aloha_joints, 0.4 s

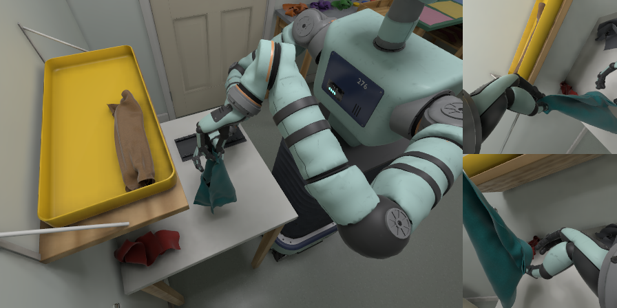R joints 39 37 -44 121 25 -63 133, 508 -10 161, 27 84 -47, 95 -31 1, 35, tips 12 15 104, 18 63 106, 3 63 106. L joints 91 39 -49 108 103 -140 111, 521 61 323, 13 24 -96, -98 18 -9, 0, tips 11 -34 104, 19 -39 105, 4 -42 107. Torso joints 227. Base. Camera 613 335 709, -26 -53 -80, -91 41 3
[1.584, 0.677, -0.862, 1.889, 1.796, -2.440, 1.940, 0.00, 0.011, -0.034, 0.104, 0.019, -0.039, 0.105, 0.004, -0.042, 0.107, 0.687, 0.649, -0.762, 2.108, 0.437, -1.103, 2.329, 0.44, 0.012, 0.015, 0.104, 0.018, 0.063, 0.106, 0.003, 0.063, 0.106, 0.227, 0.000, 0.000, 0.000]

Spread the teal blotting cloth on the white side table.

[1.585, 0.677, -0.862, 1.889, 1.797, -2.440, 1.941, 0.00, 0.015, -0.054, 0.096, 0.015, -0.027, 0.098, 0.004, -0.032, 0.101, 0.685, 0.650, -0.761, 2.113, 0.438, -1.106, 2.330, 0.44, 0.013, 0.015, 0.104, 0.018, 0.063, 0.106, 0.004, 0.064, 0.105, 0.227, 0.000, 0.000, 0.000]
